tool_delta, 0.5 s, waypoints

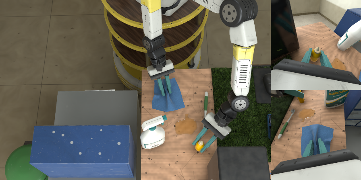R 45 1523 670, 19 82 -54, -94 0 -33, 21. L 175 1499 404, -56 64 -53, -69 0 73, 33. Camera 2301, -6 91 41, 100 6 0

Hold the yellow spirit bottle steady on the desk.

R499499502500500501484 L498500501501499500497
